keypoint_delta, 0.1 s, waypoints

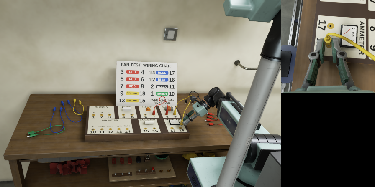R 322 788 1133, -69 70 -18, -25 0 97, 14. Base. Camera 884, 4 49 87, 100 -9 0

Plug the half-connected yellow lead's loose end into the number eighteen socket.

R499515501498501513505501486 B500501500
